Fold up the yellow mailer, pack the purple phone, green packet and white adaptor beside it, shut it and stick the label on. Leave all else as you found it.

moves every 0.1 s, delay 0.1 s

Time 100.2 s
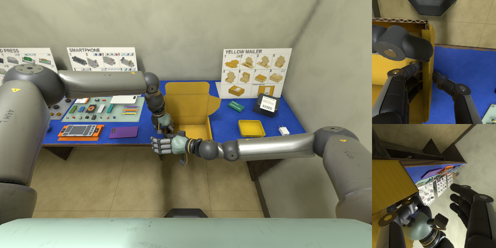C552 R474637334414532540449454427064t500460645i523541646m500541646r477541646e608590300 L473655358507600500400507499004t500503642i523481645m500482646r477483646e414553319 E500552

R499508498
R499508498t500495500
Rt500494500 Lt500486493m500509497r500513495
Rt500493500
hold
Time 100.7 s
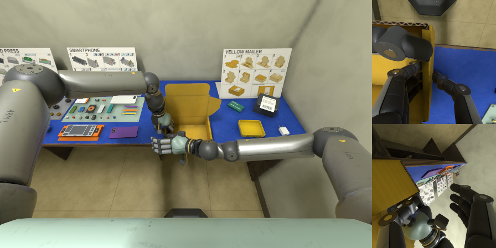C552 R474638334414532540449455427063t500461644i523541646m500541646r477541646e608590300 L473655358507600500400507499004t500503642i523481645m500482646r477483646e414554319 E500552

Rt500492500
R499506498i500499500m500499500r500499500
R500502498t500492501
R502496499497500500500
R506487502496500500500m500499500 L500503499
R516480507495501500500
R530480513493502499500t500502500e523470495 L500502498
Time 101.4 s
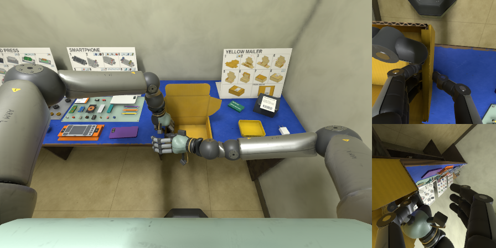C552 R476634334414534539449452429069t500454645i523541646m500541646r477541646e612585299 L473655357507600500400507499004t500503642i523481645m500482646r477483646e414553319 E500552

R541484518491502498500t500504500 L500501500
R548487521489503497500 L500501504
R552489518487504495500 L500500510
R553492511486504491500t500502499 L499501517500501500500
R554494505484505487500e520462485 L499501523
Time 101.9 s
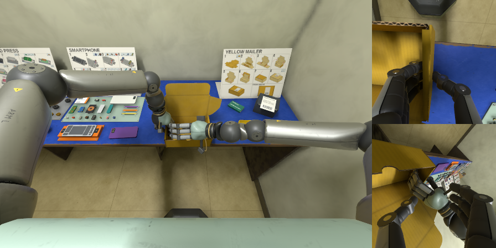C552 R500627343419547536441443442066t500457645i523541646m500540646r477541646e627568290 L473655360507600499400507499004t500503642i523481645m500482646r477483646e416553319 E500552

R555498498483506482500t500501500 L499501526501501500500
R554500494483506480500 L499501524501502500500
R556499493483507478500 L498501518
R556500493483508478500 L498501510
R554500493484508478500e496475505 L498501504
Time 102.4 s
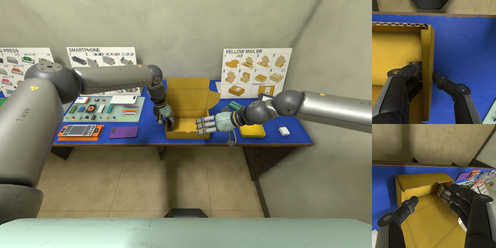C552 R530626341444579525418452468064t500458645i523541646m500540646r477540646e633552284 L473654372508600500400508502004t500503642i523481645m500482646r477483646e423554321 E500552

R554500493485508478500e493477508
R554501493486508477500e491480511
R553502493487508478500e489482512
R551501493488508479500e487476512
R544500494491507481500e485472512 Lt500487494m500510497r500514495
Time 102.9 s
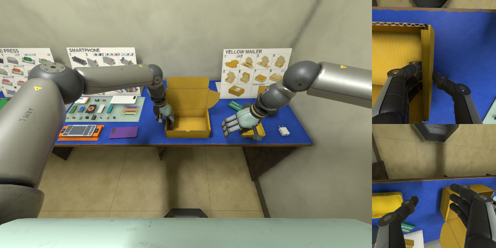C552 R561628337481598508402481491064t500458645i523541646m500540646r477540646e630541287 L473655373508600500400508502004t500503642i523481645m500482646r477483646e423554321 E500552

R533500496494506485500e485475511
R520500497496503490500e488483509 L499501499
R509500498498501495500
hold
hold
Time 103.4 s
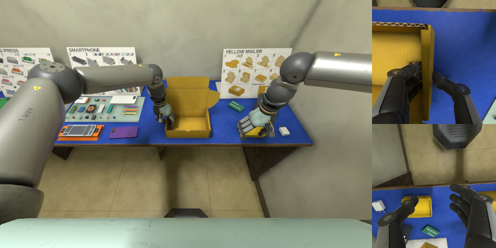C552 R574628335500600500400500499064t500458645i523541646m500540646r477540646e626533289 L473654373508600500400508502004t500503642i523481645m500481646r477482646e423554321 E500552

hold
L499499499
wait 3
Lt500491495i500507498m500507497r500510496
L499500499t500497499i500502500m500502500r500503499
L500501499t500501500i500499500m500499500r500499500
hold
Lt500501500i500499500m500499500r500499500
